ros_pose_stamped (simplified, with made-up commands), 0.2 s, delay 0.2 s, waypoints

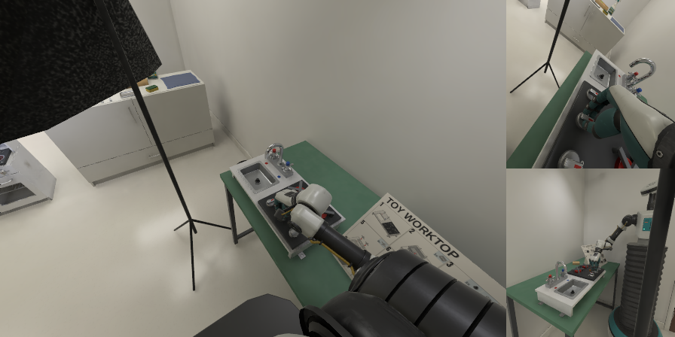R 366 -346 915, 0 1 -100, 100 -5 0, 8, tips 15 34 125, 24 56 126, 6 57 125, -10 43 56, -22 42 51. Base. Head -30 44. Camera 61 -46 1552, 62 -36 -70, -50 -87 0
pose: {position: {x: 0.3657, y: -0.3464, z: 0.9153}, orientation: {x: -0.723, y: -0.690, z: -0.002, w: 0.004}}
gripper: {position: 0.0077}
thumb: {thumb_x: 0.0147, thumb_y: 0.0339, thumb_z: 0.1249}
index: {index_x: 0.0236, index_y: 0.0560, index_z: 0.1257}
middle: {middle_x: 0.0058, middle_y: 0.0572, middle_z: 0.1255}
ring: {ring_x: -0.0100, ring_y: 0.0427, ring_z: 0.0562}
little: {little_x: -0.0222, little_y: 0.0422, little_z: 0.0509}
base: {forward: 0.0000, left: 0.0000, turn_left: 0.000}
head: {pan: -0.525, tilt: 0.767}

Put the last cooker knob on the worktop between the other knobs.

pose: {position: {x: 0.3656, y: -0.3463, z: 0.9139}, orientation: {x: -0.724, y: -0.690, z: -0.002, w: 0.004}}
gripper: {position: 0.0000}
thumb: {thumb_x: 0.0161, thumb_y: 0.0394, thumb_z: 0.1234}
index: {index_x: 0.0230, index_y: 0.0519, index_z: 0.1242}
middle: {middle_x: 0.0058, middle_y: 0.0551, middle_z: 0.1245}
ring: {ring_x: -0.0102, ring_y: 0.0421, ring_z: 0.0560}
little: {little_x: -0.0216, little_y: 0.0418, little_z: 0.0508}
head: {pan: -0.523, tilt: 0.767}
